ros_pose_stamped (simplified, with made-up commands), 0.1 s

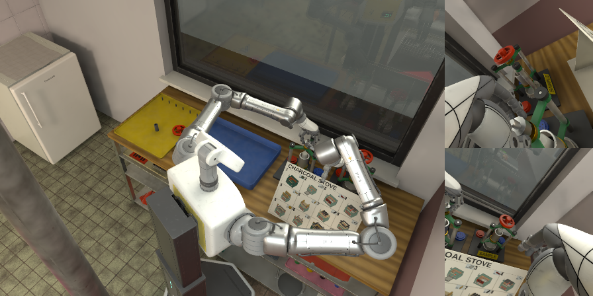R 533 -177 1255, 0 0 -100, 100 0 0, 104, tips 9 -10 133, 25 112 135, 6 113 135, -11 113 131. L 727 118 1053, 0 2 -100, -66 75 2, 23, tips 16 -33 133, 25 -72 135, 6 -73 135, -11 -44 66. Base. Camera -354 -675 2407, 39 55 -74, 82 -58 -1
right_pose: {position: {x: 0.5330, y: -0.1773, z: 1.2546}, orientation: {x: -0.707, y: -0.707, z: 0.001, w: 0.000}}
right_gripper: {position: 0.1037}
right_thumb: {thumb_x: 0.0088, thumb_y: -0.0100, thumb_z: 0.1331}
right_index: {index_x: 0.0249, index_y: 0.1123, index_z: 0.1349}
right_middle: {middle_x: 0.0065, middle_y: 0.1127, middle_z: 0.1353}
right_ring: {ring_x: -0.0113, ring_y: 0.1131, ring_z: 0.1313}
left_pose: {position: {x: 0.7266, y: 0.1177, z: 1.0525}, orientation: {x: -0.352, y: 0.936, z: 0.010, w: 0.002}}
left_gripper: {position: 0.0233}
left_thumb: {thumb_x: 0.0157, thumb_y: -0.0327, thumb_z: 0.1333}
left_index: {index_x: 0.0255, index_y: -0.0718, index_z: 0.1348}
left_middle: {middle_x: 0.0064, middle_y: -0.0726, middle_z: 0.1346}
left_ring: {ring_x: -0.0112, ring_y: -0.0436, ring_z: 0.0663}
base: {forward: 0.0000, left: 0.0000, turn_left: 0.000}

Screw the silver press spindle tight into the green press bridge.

right_pose: {position: {x: 0.5326, y: -0.1776, z: 1.2547}, orientation: {x: -0.707, y: -0.707, z: 0.001, w: 0.001}}
right_thumb: {thumb_x: 0.0088, thumb_y: -0.0099, thumb_z: 0.1331}
right_middle: {middle_x: 0.0065, middle_y: 0.1127, middle_z: 0.1354}
right_ring: {ring_x: -0.0114, ring_y: 0.1130, ring_z: 0.1314}
left_pose: {position: {x: 0.7272, y: 0.1160, z: 1.0538}, orientation: {x: -0.148, y: 0.989, z: 0.007, w: -0.001}}
left_gripper: {position: 0.0083}
left_thumb: {thumb_x: 0.0157, thumb_y: -0.0438, thumb_z: 0.1303}
left_index: {index_x: 0.0247, index_y: -0.0657, index_z: 0.1332}
left_middle: {middle_x: 0.0064, middle_y: -0.0677, middle_z: 0.1330}
left_ring: {ring_x: -0.0112, ring_y: -0.0446, ring_z: 0.0634}
base: {forward: -0.0001, left: 0.0000, turn_left: 0.000}
